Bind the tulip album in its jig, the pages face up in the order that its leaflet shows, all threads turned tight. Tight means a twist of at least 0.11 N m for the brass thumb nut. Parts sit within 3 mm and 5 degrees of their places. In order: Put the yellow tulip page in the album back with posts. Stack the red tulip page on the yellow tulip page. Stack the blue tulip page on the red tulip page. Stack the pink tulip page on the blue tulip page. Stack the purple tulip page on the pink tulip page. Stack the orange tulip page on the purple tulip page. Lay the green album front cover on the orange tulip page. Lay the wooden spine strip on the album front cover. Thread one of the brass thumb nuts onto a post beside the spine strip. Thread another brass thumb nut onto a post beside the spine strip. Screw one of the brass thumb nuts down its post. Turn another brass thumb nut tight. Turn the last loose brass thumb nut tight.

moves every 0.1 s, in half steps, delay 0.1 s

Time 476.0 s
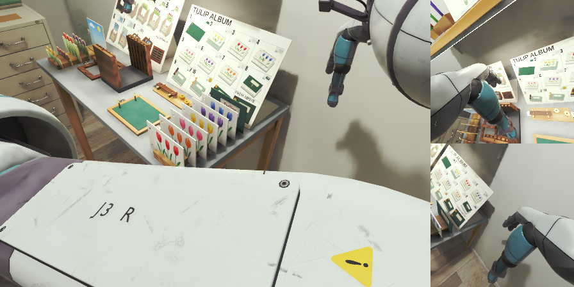C544 R573574379500600500531500595119t521486652i530630654m506630655e534516244 L447562469499600501468500405119t522514652i530370654m506370654e329547445

hold
B499500496
B496502486
B492504472
B489506458
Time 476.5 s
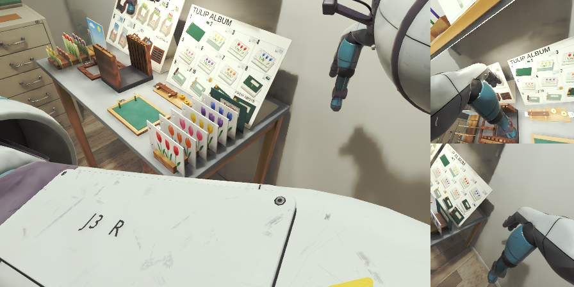C544 R575574370500600499535501594119t521486652i530630654m506630655e531516237 L453563466499600500465500406119t522514652i530370654m506370654e335547446

B486507447
B484508438
B482509431
B481510427
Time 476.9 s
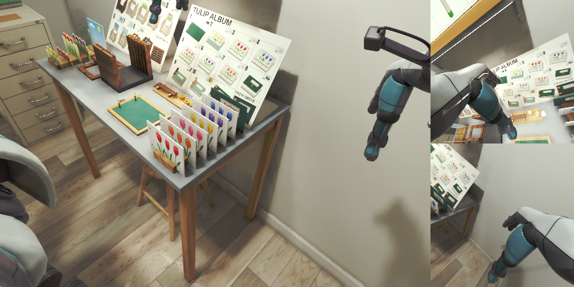C544 R581574328500600500552500586119t521486652i530630654m506630655e513516205 L478563444499600500448500414119t522514652i530370654m506370654e359547447

B480510426
B481510428
B482510432
B484509439
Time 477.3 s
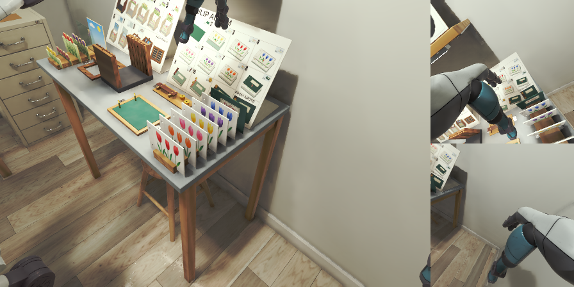C544 R578573276500600500569500572119t521486652i530630654m506630655e485516172 L503562412499600501431500428119t522514652i530370654m506370654e387546441

B487507449
B490505461
B493503475
B497501488
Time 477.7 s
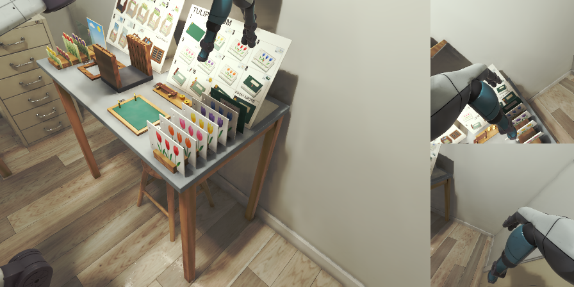C544 R571573249500600500577500563119t521486652i530630654m506630655e466516156 L513562393499600501422500437119t522514652i530370654m506370654e402546436

hold
hold
hold
hold
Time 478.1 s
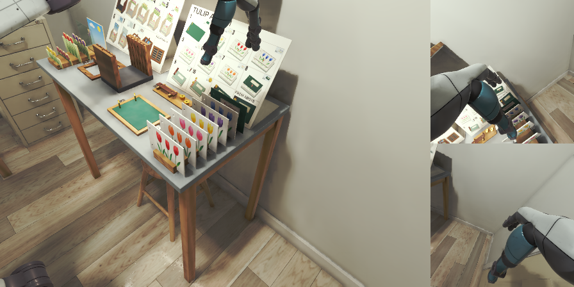C544 R571574248500600500578500563119t521486652i530630654m506630655e465516156 L514563393499600501422500437119t522514652i530370654m506370654e402547436

hold
E505500
E523501
E554502
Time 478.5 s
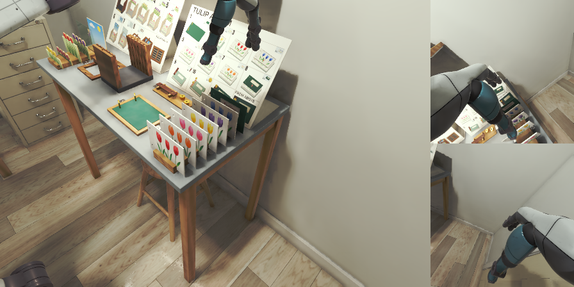C544 R571573248500600500578500563119t521486652i530630654m506630655e465516156 L514562392500600501422500437119t522514652i530370654m506370654e402547436

E588503
E617504
E635504
E641504
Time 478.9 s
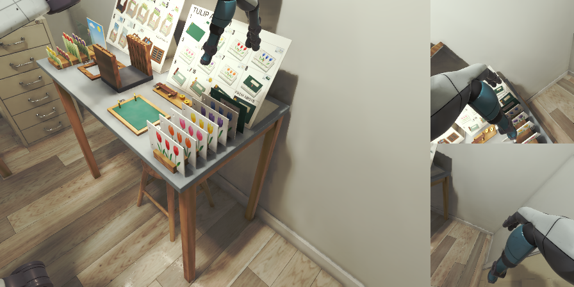C544 R571573248500600500578500563119t521486652i530630654m506630655e465516156 L514562392500600501422500437119t522514652i530370654m506370654e402547436

E633504
E612504
E580503
hold
